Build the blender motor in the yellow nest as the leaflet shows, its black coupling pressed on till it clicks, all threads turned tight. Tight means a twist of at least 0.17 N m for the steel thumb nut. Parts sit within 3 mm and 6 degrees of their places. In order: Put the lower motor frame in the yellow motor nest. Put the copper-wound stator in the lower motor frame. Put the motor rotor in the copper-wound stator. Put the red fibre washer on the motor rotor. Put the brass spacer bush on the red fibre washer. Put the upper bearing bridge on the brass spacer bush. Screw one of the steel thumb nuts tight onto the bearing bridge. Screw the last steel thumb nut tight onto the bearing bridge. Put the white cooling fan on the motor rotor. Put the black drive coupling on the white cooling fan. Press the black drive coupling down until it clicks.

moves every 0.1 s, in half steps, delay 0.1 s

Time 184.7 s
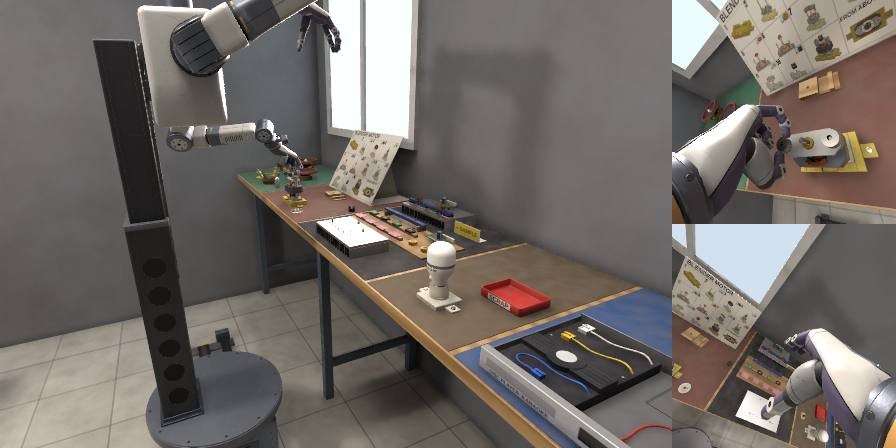C519 R485467587500600500591500541096t515488623i521606624m504606625r487607622l472604602e499434504 L448582661499600504431502428005t505467606i530439607m507456569r490459563l479460556e348536638

Lt507503500i493495500
Lt512503500i490495500
L500500500t511503500i491497500
Lt506499499i494502499
Lt502494498i498508498
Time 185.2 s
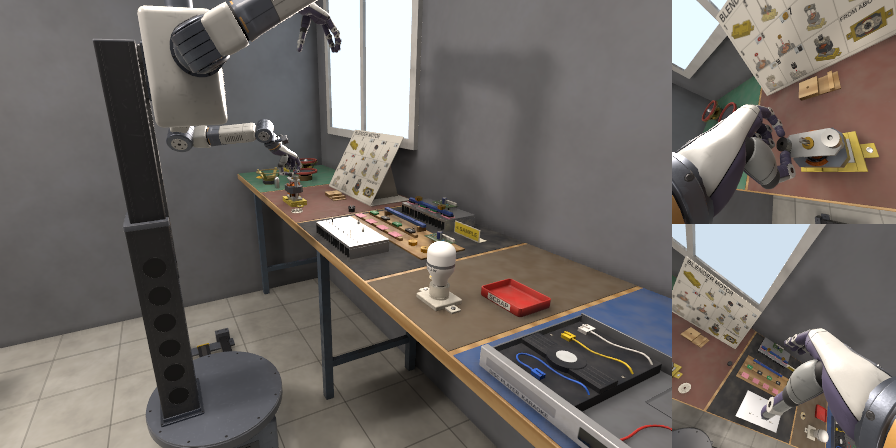C519 R485467588500600500591500541096t515488623i521606624m504606625r487607622l472604602e499434504 L448582661499600504431502428012t517471606i519433607m507456569r490459563l479460556e348536638

Lt501490497i501511497
Lt499491498i502510498
Li502509497
Lt498491497
Lt498491496i502509496
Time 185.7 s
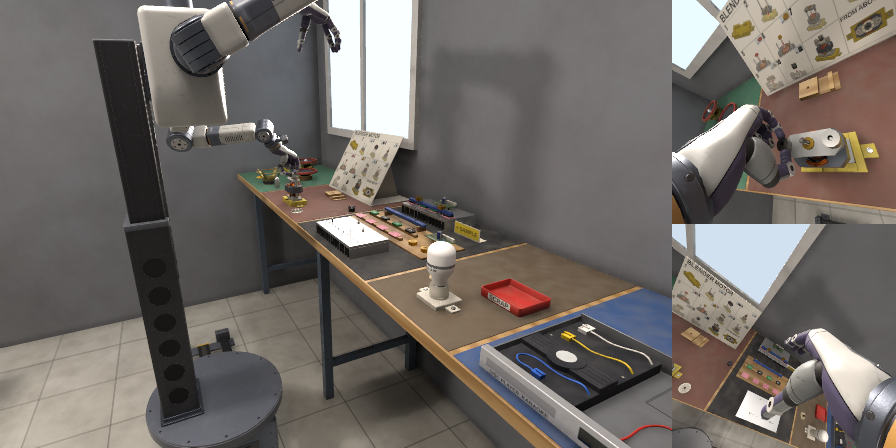C519 R485467587500600500591500541096t515488623i521606624m504606625r487607622l472604602e499434504 L448582661499600504431502428007t517469606i519437608m507456569r490459563l479460556e348536638

Lt498490496i503510496
Lt497489496i503510496
Li502510496
Lt499488496i501511496
Lt500488496
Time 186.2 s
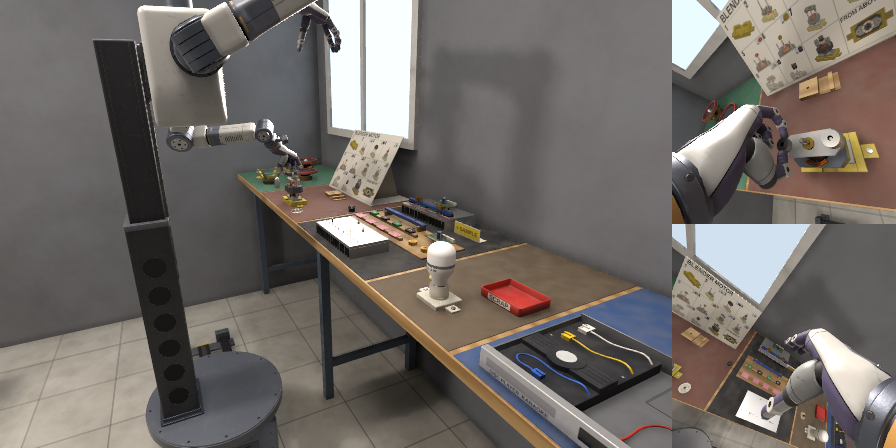C519 R485467587500600500591500541096t515488623i521606624m504606625r487607622l472604602e499434504 L448582661499600504431502428005t511468607i525439608m507456569r490459563l479460556e348536638

Lt497498500i501502500
Lt497501500i502498500
Lt497502499i503497499
Lt500503499i501496499
Lt505503500i496495500
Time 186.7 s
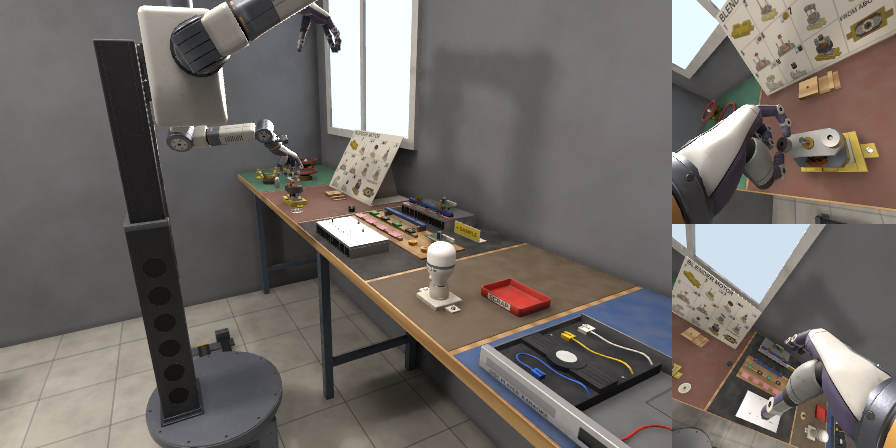C519 R485467588500600500591500541096t515488623i521606624m504606625r487607622l472604602e499434504 L448582661499600504431502428005t505467606i530438607m507456569r490459563l479460556e348536638

Lt510504500i491495500
Lt511503500i489497500
Lt507500500i492500500
Lt504496499i497505499
Lt501492498i500510498
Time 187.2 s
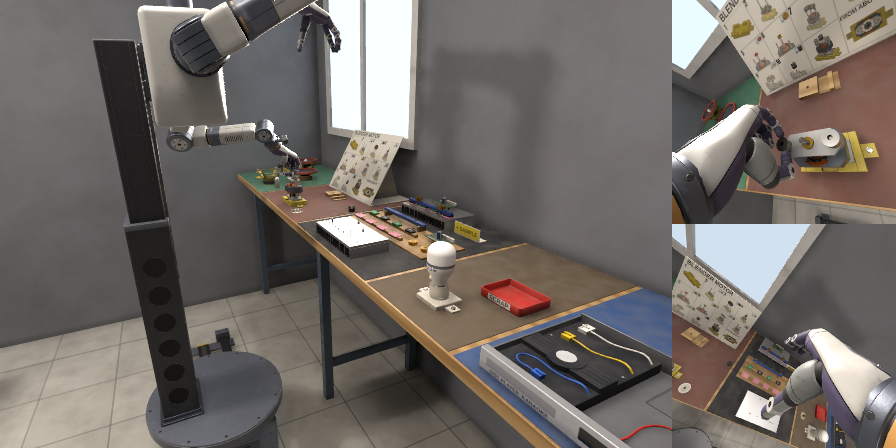C519 R485467588500600500591500541096t515488623i521606624m504606625r487607622l472604602e499434504 L448582661499600504431502428011t517471606i518434607m507456569r490459563l479460556e348536638

Lt501490497i501511497
Lt499491497i502509497
Lt498491497
Lt498491496i503509496
Lt498490496i503510496
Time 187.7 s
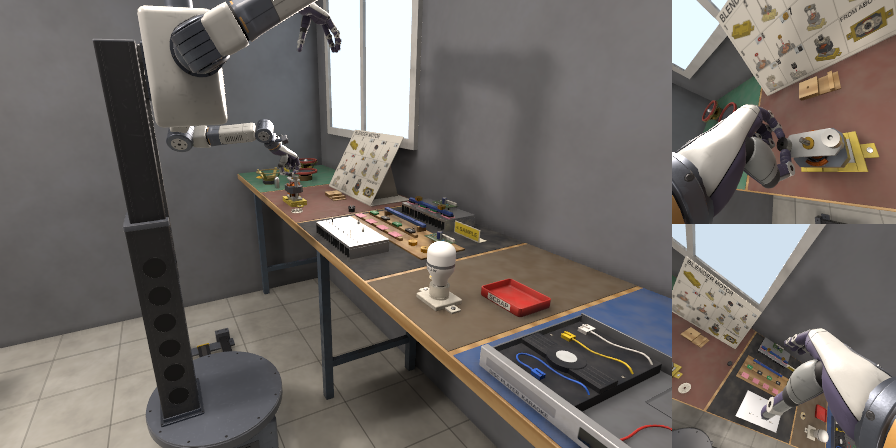C519 R485467588500600500591500541096t515488623i521606624m504606625r487607622l472604602e499434504 L448582661499600504431502428007t516469607i519437608m507456569r490459563l479460556e348536638

Lt498490496i503510496
Lt498489496i502510496
Lt499489496i501510496
Lt500488496i500510496
Li498510496
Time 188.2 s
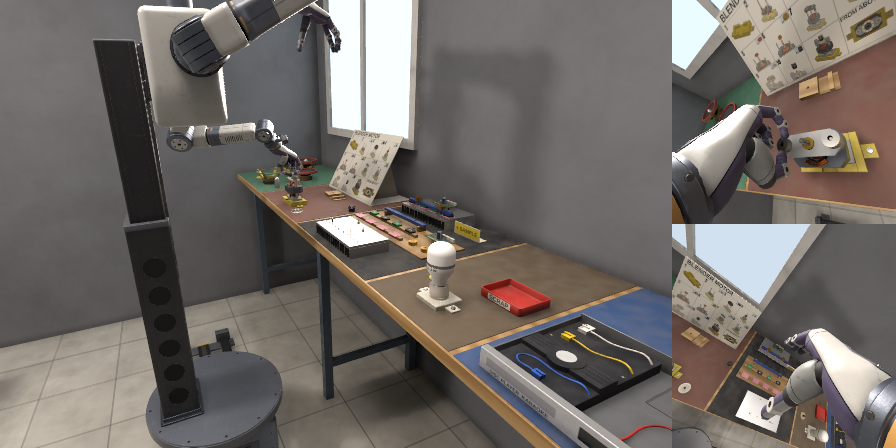C519 R485467587500600500591500541096t515488623i521606624m504606625r487607622l472604602e499434504 L448582661499600504431502428004t509467607i527439608m507456569r490459563l479460556e348536638

Lt498500500i502500500
Lt497503499i503497500
Li502496500
Lt502503500i498495500
Lt508503500i493495500
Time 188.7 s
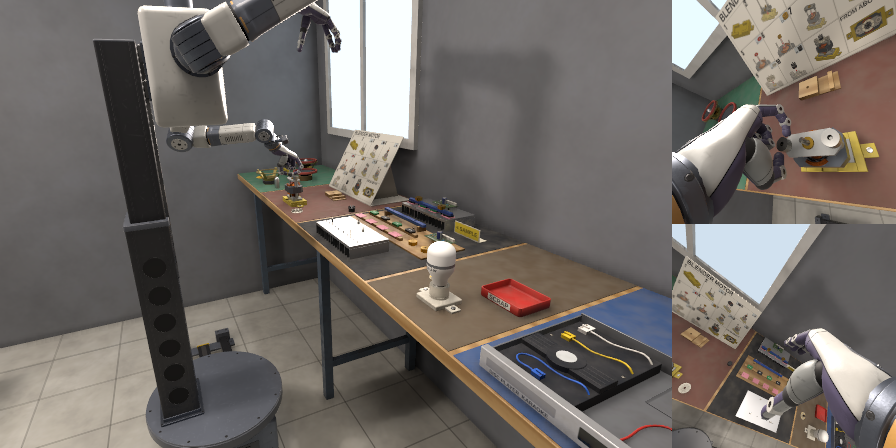C519 R485467588500600500591500541096t515488623i521606624m504606625r487607622l472604602e499434504 L448582661499600504431502428007t505468606i530437608m507456569r490459563l479460556e348536638

Lt511503500i489496500
Lt510502500i491499500
Lt505498499i495503499
Lt502494498i499509498
Lt501490497i501511497
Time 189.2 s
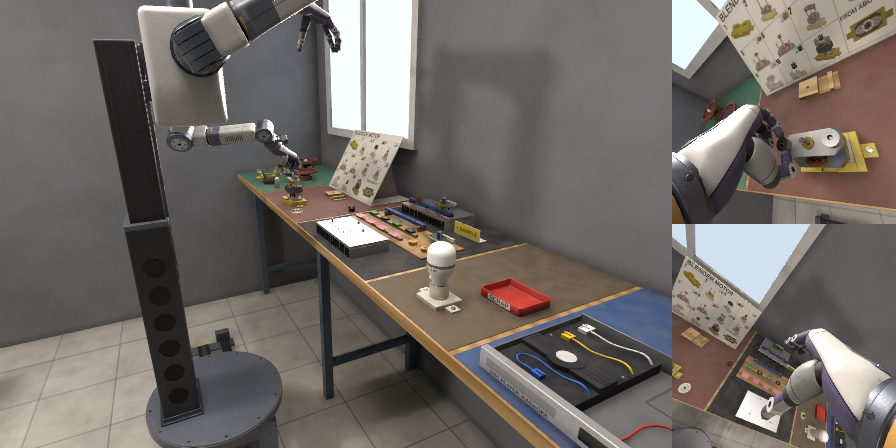C519 R485467588500600500591500541096t515488623i521606624m504606625r487607622l472604602e499434504 L448582661499600504431502428010t518470606i518435607m507456569r490459563l479460556e348536638

Lt499491498i502510497
hold
Lt498491497
Lt498491496i503509495
Lt497490496i503510495
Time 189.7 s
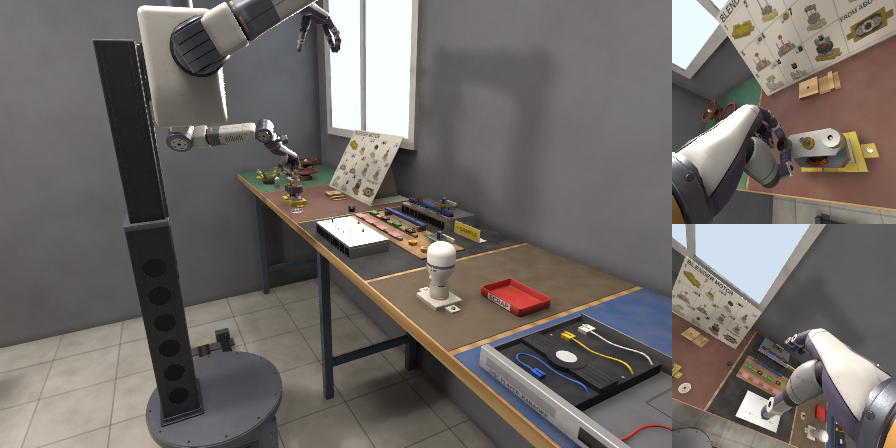C519 R485467588500600500591500541096t515488623i521606624m504606625r487607622l472604602e499434504 L448582661499600504431502428007t516469607i519437608m507456569r490459563l479460556e348536638

Lt497489496i503510496
Lt498489496i501511496
Lt499489496i500511496
Lt501489496i499510496
Lt498499499i502501499
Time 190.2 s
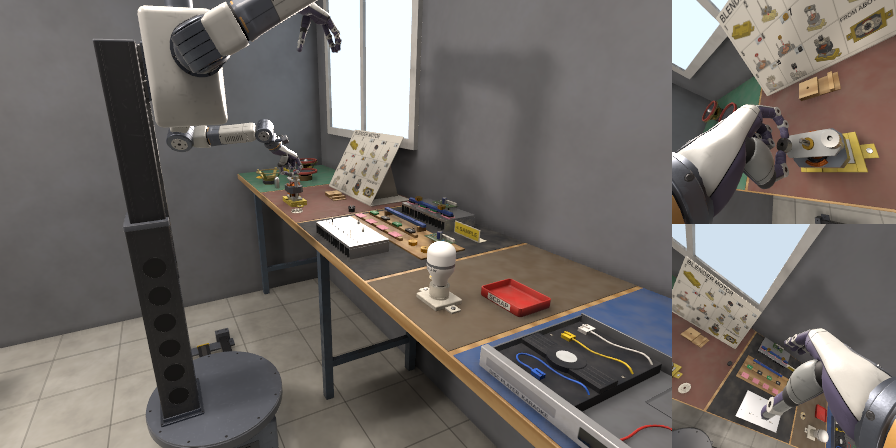C519 R485467587500600500591500541096t515488623i521606624m504606625r487607622l472604602e499434504 L448582661499600504431502428004t508467607i526440608m507456569r490459563l479460556e348536638

Lt497502500i503498500
Li503497500
Lt500503500i500496500
Lt506503500i495495500
Lt511503500i491495500
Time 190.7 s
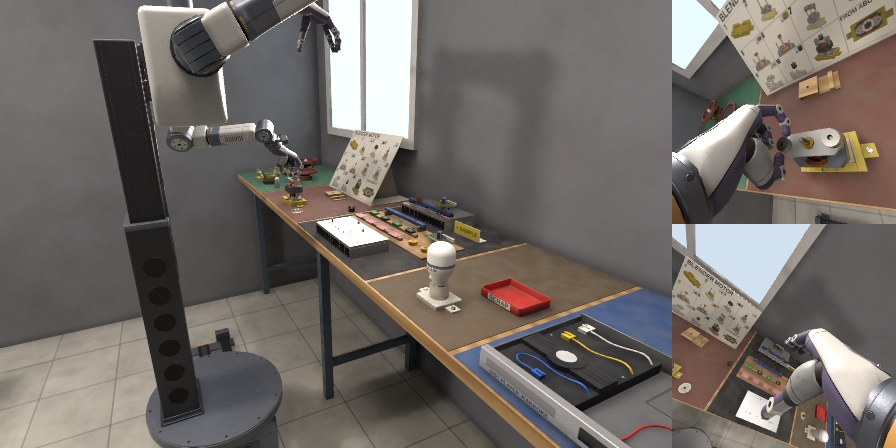C519 R485467588500600500591500541096t515488623i521606624m504606625r487607622l472604602e499434504 L448582661499600504431502428008t506469606i529436608m507456569r490459563l479460556e348536638

Lt511503500i490497500
Lt507500499i494501499
Lt503495498i498507498
Lt501491497i500511497
Lt499491497i501510497
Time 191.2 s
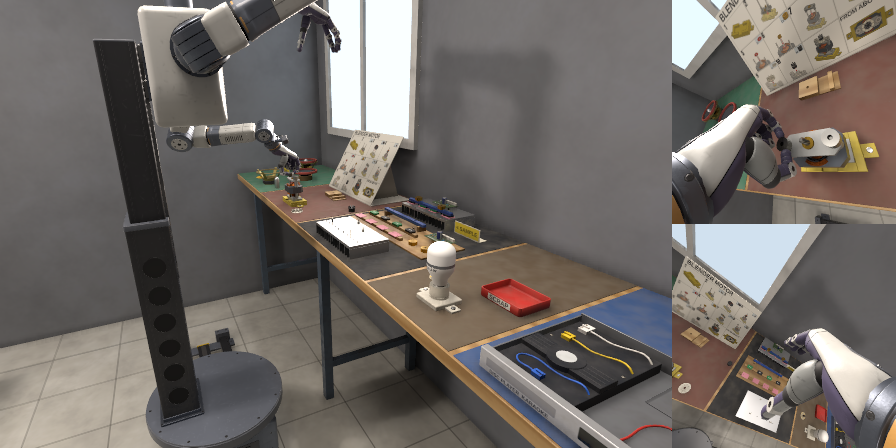C519 R485467588500600500591500541096t515488623i521606624m504606625r487607622l472604602e499434504 L448582661499600504431502428008t518469605i519436607m507456569r490459563l479460556e348536638

hold
Lt498491497i502509496
Lt498491497i503509496
Lt497490497i503510496
Lt497490496i503510496
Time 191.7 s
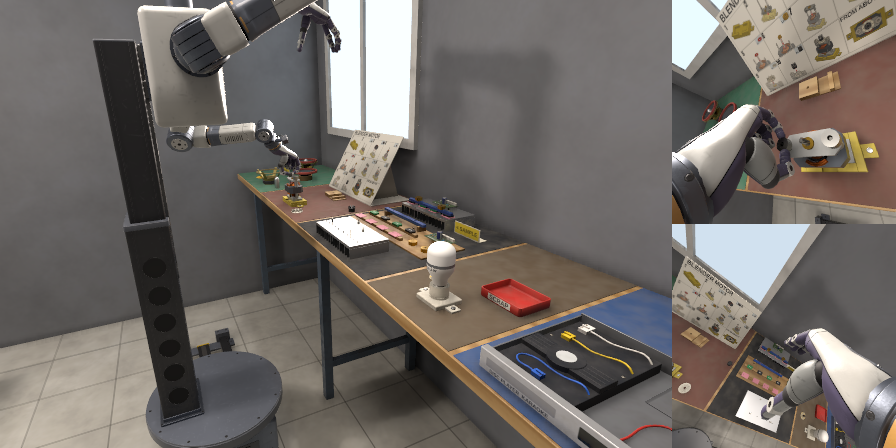C519 R485467588500600500591500541096t515488623i521606624m504606625r487607622l472604602e499434504 L448582661499600504431502428007t515469606i520437608m507456569r490459563l479460556e348536638

Lt498489496i502511496
Lt498488496i501511496
hold
Lt498498499i502502499
Lt497500499i502500499
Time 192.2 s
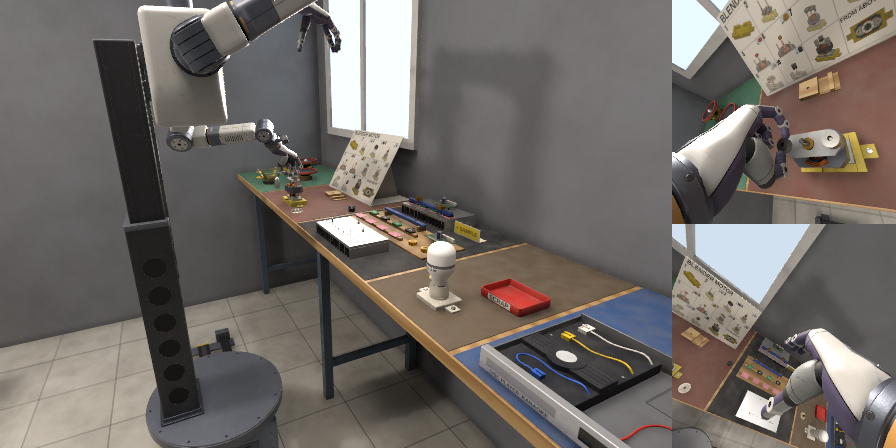C519 R485467587500600500591500541096t515488623i521606624m504606625r487607622l472604602e499434504 L448582661499600504431502428003t508466607i527440608m507456569r490459563l479460556e348536638

Lt496502500i503497500
Lt499502500
Lt504503500i497495500
Lt509504500i492495500
Lt511503500i489496500
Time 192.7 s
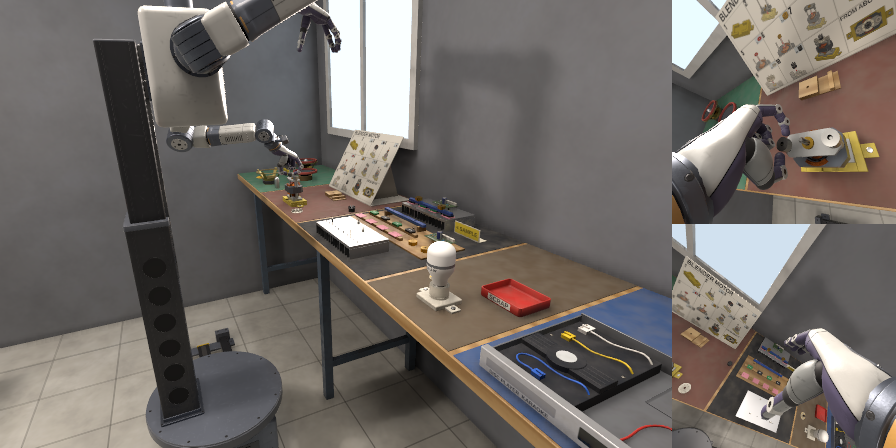C519 R485467588500600500591500541096t515488623i521606624m504606625r487607622l472604602e499434504 L448582661499600504431502428009t508469606i528435607m507456569r490459563l479460556e348536638

Lt509501500i492499500
Lt505497499i496504499
Lt502493498i500510498
Lt501490497i501511497
Lt498491497i501510497
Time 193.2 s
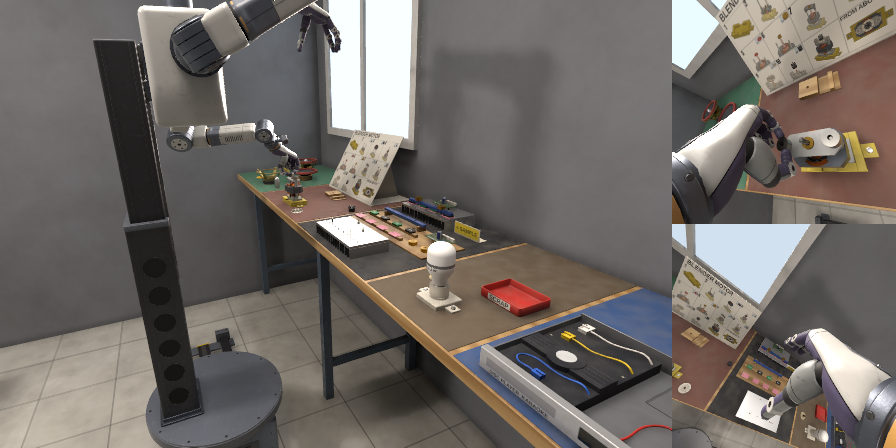C519 R485467588500600500591500541096t515488623i521606624m504606625r487607622l472604602e499434504 L448582661499600504431502428008t518469606i518437607m507456569r490459563l479460556e348536638

hold
Lt498491496i503509496
Lt498490496i504509496
Lt498490496i504510496
Lt497489496
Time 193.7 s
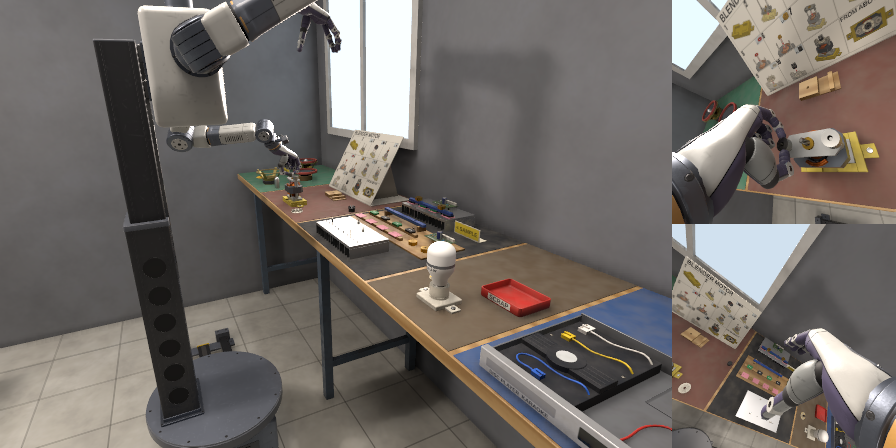C519 R485467588500600500591500541096t515488623i521606624m504606625r487607622l472604602e499434504 L448582661499600504431502428007t514468607i522437608m507456569r490459563l479460556e348536638

Lt498489496i501510496
Lt499488496i500510496
Li499510496
Lt497499499i502501499
Lt496502499i503498499
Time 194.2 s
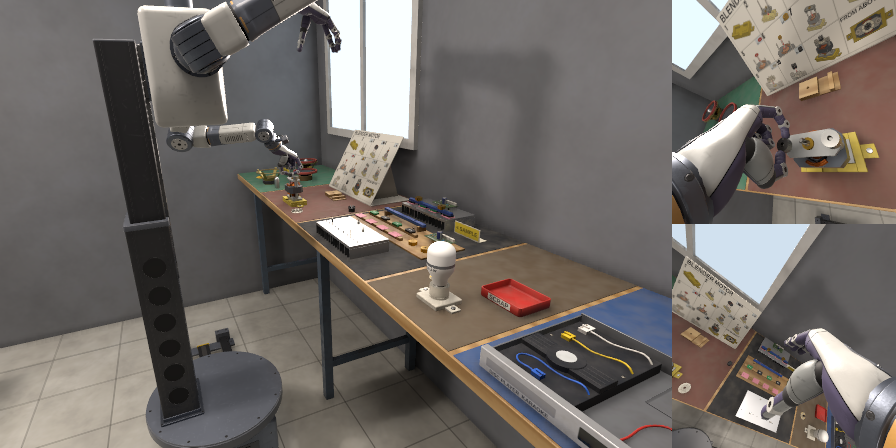C519 R485467587500600500591500541096t515488623i521606624m504606625r487607622l472604602e499434504 L448582661499600504431502428003t508466607i527440608m507456569r490459563l479460556e348536638

Lt497503499
Lt502503500i500496500
Lt507503500i494495500
Lt511503500i490495500
Lt510503500i490497500
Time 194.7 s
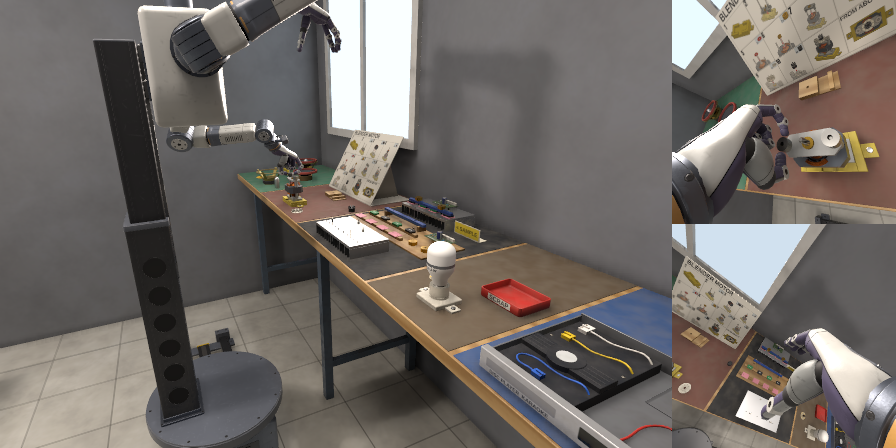C519 R485467588500600500591500541096t515488623i521606624m504606625r487607622l472604602e499434504 L448582661499600504431502428010t510470606i526434607m507456569r490459563l479460556e348536638

Lt506499500i494502500
Lt503494499i499508499
Lt501490497i501511497
Lt499491497i501510497
Li502509497
Lt498491496
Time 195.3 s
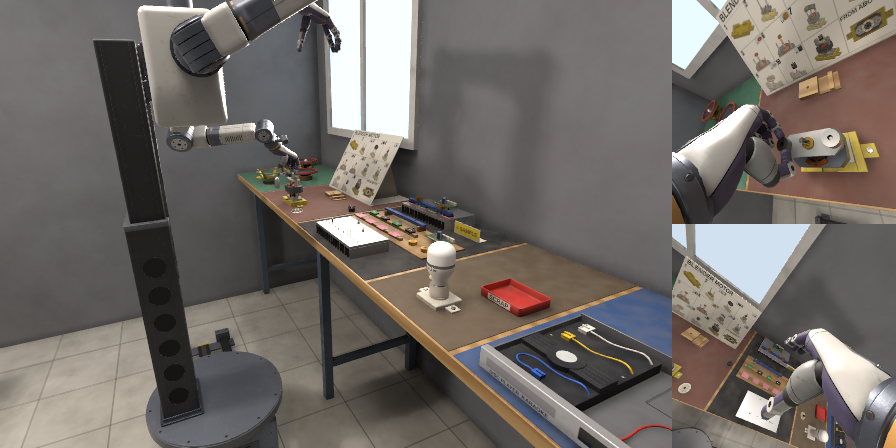C519 R485467588500600500591500541096t515488623i521606624m504606625r487607622l472604602e499434504 L448582661499600504431502428008t517469606i518437607m507456569r490459563l479460556e348536638

L500502500t498491496i503509496
Lt498490496
Lt498489496i503510495
Lt498489496i502511496
Lt499488496i501511496
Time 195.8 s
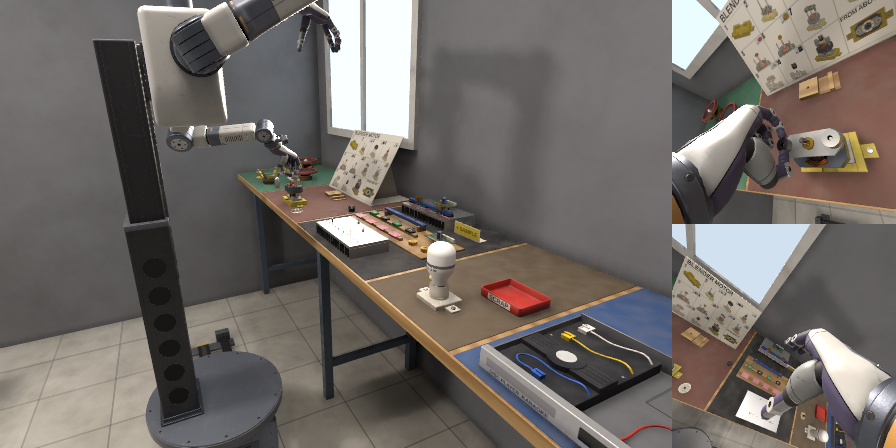C519 R485467587500600500591500541096t515488623i521606624m504606625r487607622l472604602e499434504 L448582661499600504431502428007t513468606i522437608m507456569r490459563l479460556e348536638

Lt500489496
Lt498498500i502502500
Lt497501500i503499500
Lt497503500i504497500
Lt500503499i501496499
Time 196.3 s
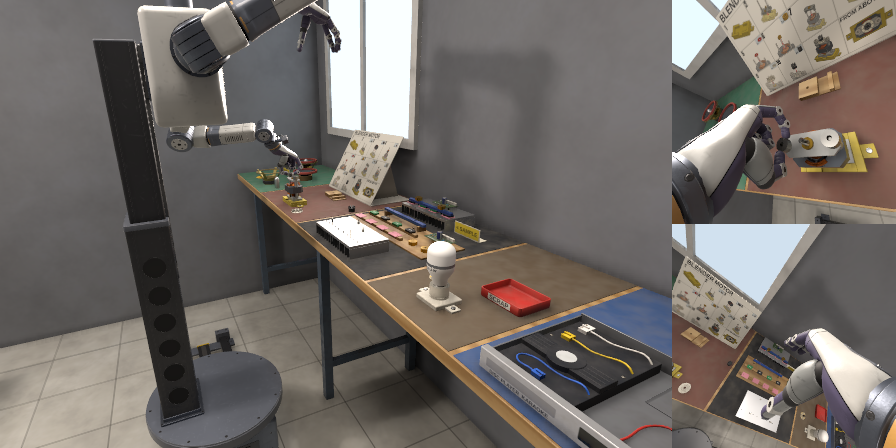C519 R485467587500600500591500541096t515488623i521606624m504606625r487607622l472604602e499434504 L448582660499600504431502428004t506467607i528440608m507456569r490459563l479460556e348536638

Lt505503499i496495499
Lt510503500i491495500
Lt511503500i490497500
Lt508500500i493500500
Lt504496499i497506499
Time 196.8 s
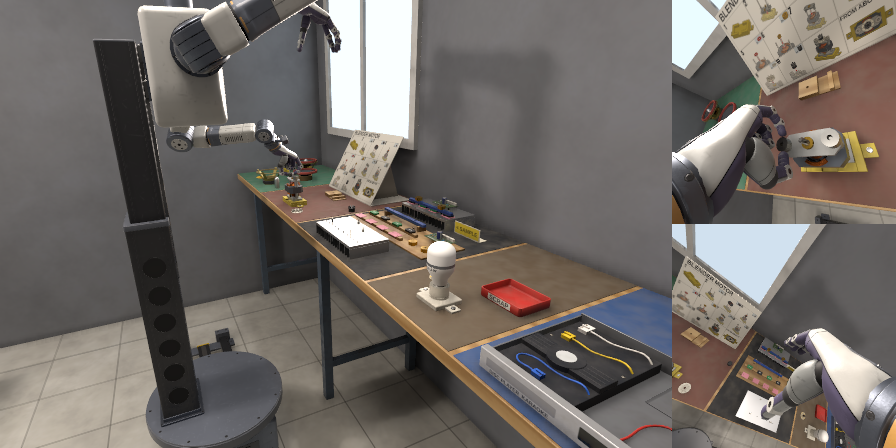C519 R485467588500600500591500541096t515488623i521606624m504606625r487607622l472604602e499434504 L448582661499600504431502428012t515471606i522433607m507456569r490459563l479460556e348536638

Lt501492498i499510498
Lt501490497i501511497
Lt499491497
Lt498491497i502509496
Lt497491496i503509496
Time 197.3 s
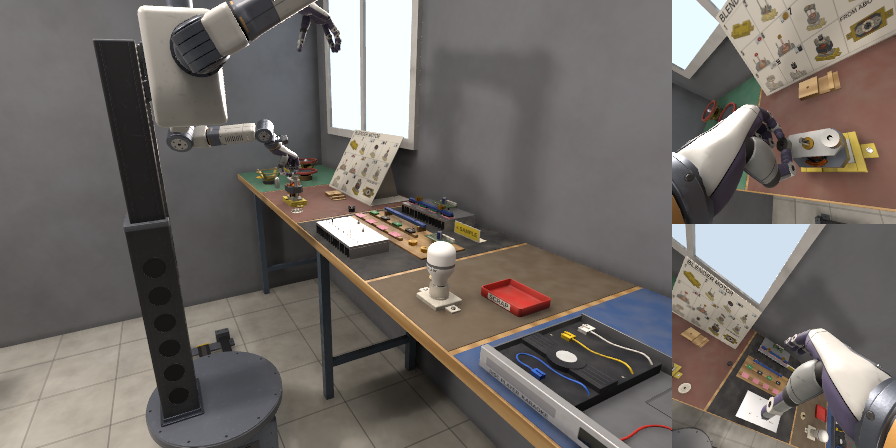C519 R485467588500600500591500541096t515488623i521606624m504606625r487607622l472604602e499434504 L448582661499600504431502428008t518469606i518437608m507456569r490459563l479460556e348536638

Lt497490496
Lt497490496i503510496
Lt498489496i503510496
Lt498489496i502511496
Lt499488496
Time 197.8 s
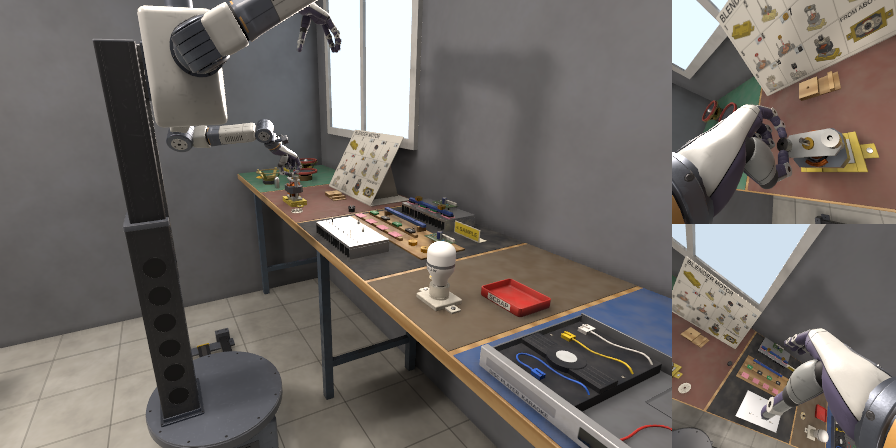C519 R485467587500600500591500541096t515488623i521606624m504606625r487607622l472604602e499434504 L448582661499600504431502428006t512468607i524438608m507456569r490459563l479460556e348536638

Li498510496
Lt497499499i502500499
Lt496502499i503497499
Lt498503500
Lt503503500i498495501
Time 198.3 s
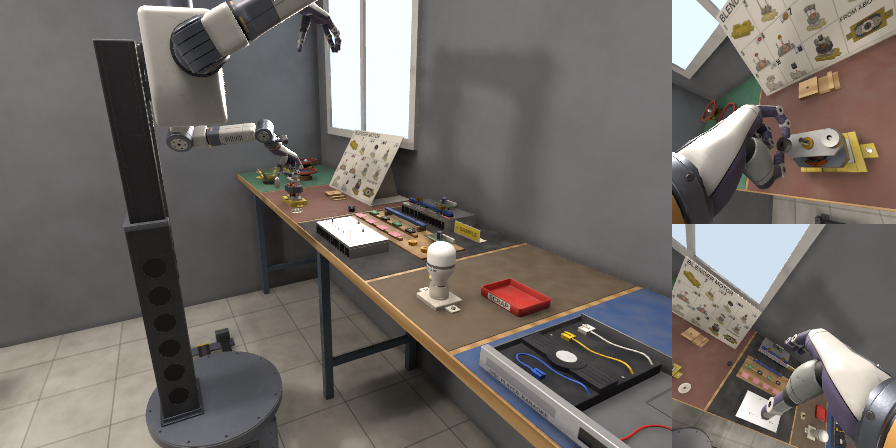C519 R485467587500600500591500541096t515488623i521606624m504606625r487607622l472604602e499434504 L448582661499600504431502428004t506466606i529439607m507456569r490459563l479460556e348536638

Lt509504500i493495501
Lt512503499i490496500
Lt509502500i491499500
Lt505498499i495503499
Lt502493499i499508498
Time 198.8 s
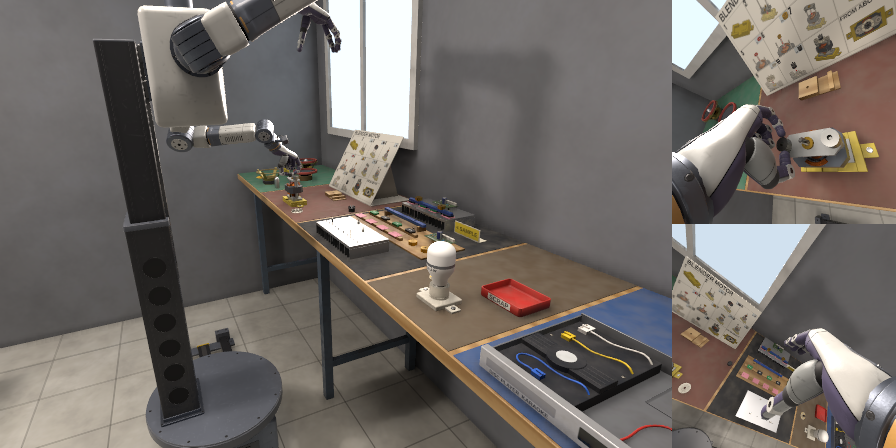C519 R485467588500600500591500541096t515488623i521606624m504606625r487607622l472604602e499434504 L448582661499600504431502428012t516471606i520433607m507456569r490459563l479460556e348536638

Lt501490498i501511497
Lt499491498i502510497
Lt498491497
hold
Lt498491496i502509496
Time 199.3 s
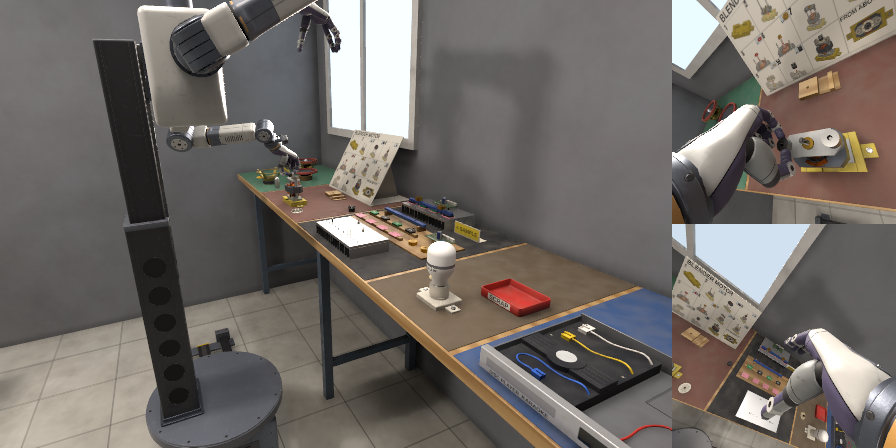C519 R485467587500600500591500541096t515488623i521606624m504606625r487607622l472604602e499434504 L448582661499600504431502428007t517469607i519437608m507456569r490459563l479460556e348536638

Lt498490496i503510496
Lt497489496i503510496
Lt498489496i502510496
Lt499488496i500511496
hold
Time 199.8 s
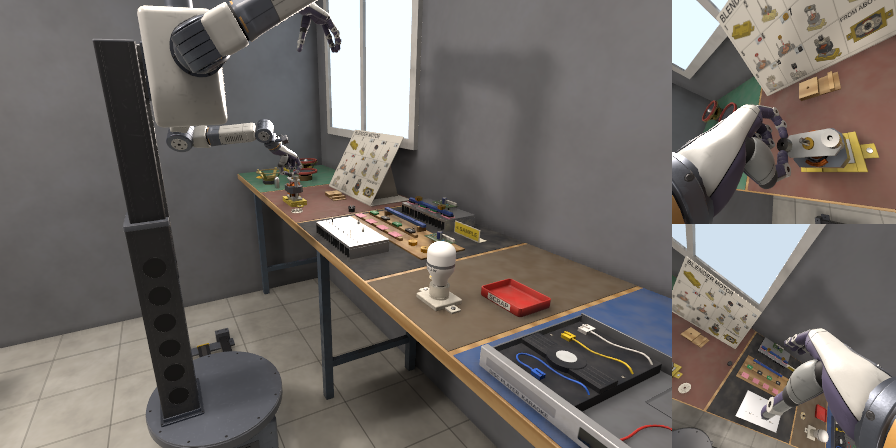C519 R485467587500600500591500541096t515488623i521606624m504606625r487607622l472604602e499434504 L448582661499600504431502428006t511468607i525438608m507456569r490459563l479460556e348536638

Lt497498499i502502499
Lt496501499i503499499
Lt497502499i504497499
Lt500503500i500496500
Lt506503500i495495500
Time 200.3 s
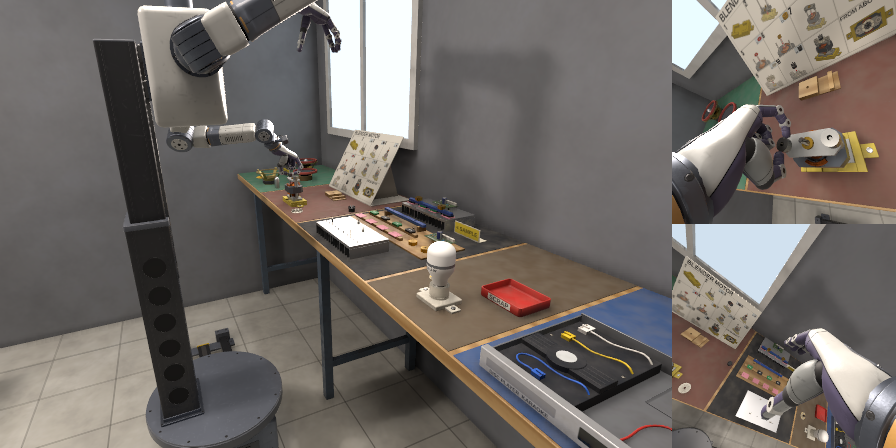C519 R485467588500600500591500541096t515488623i521606624m504606625r487607622l472604602e499434504 L448582661499600504431502428005t505467606i530439607m507456569r490459563l479460556e348536638

Lt511504500i490495500
Lt511503500i490497500
Lt507500500i493501500
Lt503495499i498506499
Lt501491497i500511497
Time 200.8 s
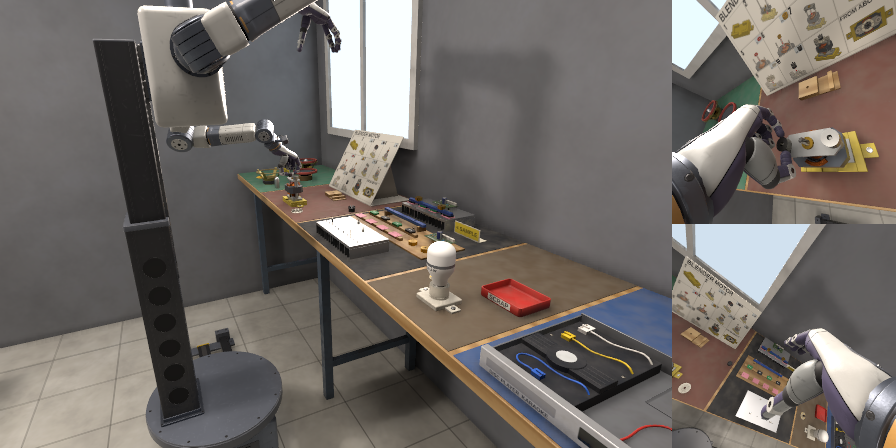C519 R485467588500600500591500541096t515488623i521606624m504606625r487607622l472604602e499434504 L448582661499600504431502428012t517471606i519433607m507456569r490459563l479460556e348536638

Lt499490497i502511497
hold
Lt498491497
Lt498491496i502509496
Lt498490496i503510496
